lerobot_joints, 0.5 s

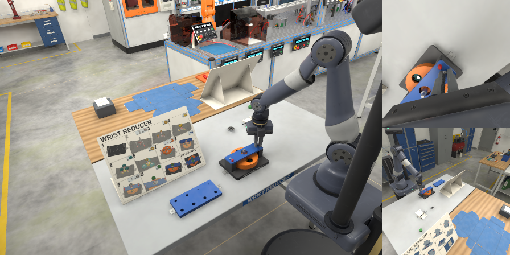R joints -19 25 109 0 46 49, 387 112 84, 0 -1 -100, -49 -87 1, 9. Torso joints 526. Base. Camera -298 797 834, 74 -37 -56, -49 -87 -8
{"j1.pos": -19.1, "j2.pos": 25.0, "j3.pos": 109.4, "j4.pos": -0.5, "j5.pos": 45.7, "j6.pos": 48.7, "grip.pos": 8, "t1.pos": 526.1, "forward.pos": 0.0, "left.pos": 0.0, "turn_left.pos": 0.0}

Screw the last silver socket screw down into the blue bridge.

{"j1.pos": -19.5, "j2.pos": 25.3, "j3.pos": 108.9, "j4.pos": -0.6, "j5.pos": 46.2, "j6.pos": 64.4, "grip.pos": 22, "t1.pos": 526.2, "forward.pos": 0.0, "left.pos": 0.0, "turn_left.pos": 0.0}
